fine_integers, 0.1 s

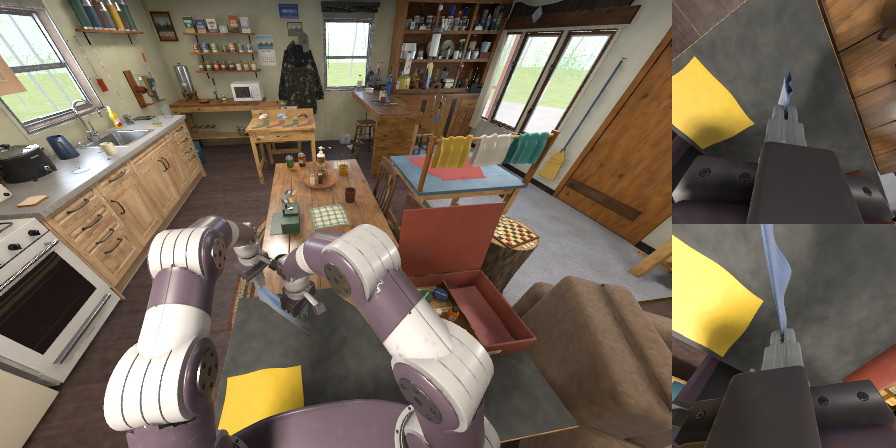R 394 48 246, -1 1 -100, 76 -64 -1, 2. L 523 189 249, -2 0 -100, 76 -65 -1, 2. Base. Camera 28 -10 894, 77 -10 -63, -13 -99 0
39410,4825,24647,-28387,-13196,26,248,52342,18919,24874,-28460,-13188,235,238,0,0,0

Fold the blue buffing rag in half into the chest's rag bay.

39391,4797,24617,-28384,-13210,66,405,52376,18961,24871,-28459,-13198,202,0,4,5,1
